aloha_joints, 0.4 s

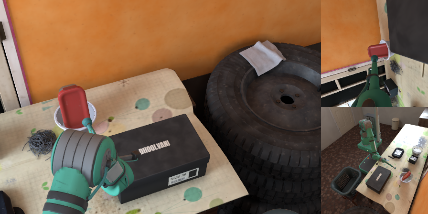R joints -54 20 40 98 119 65 -92, 318 652 173, 0 96 -29, 0 -29 -96, 40. Torso joints 539. Camera 130 -329 1356, 28 60 -75, 92 -39 3
[-0.945, 0.354, 0.694, 1.704, 2.080, 1.141, -1.610, 1.00, 0.539]

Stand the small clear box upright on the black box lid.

[-1.059, 0.531, 0.650, 1.508, 2.214, 1.045, -1.575, 1.00, 0.539]
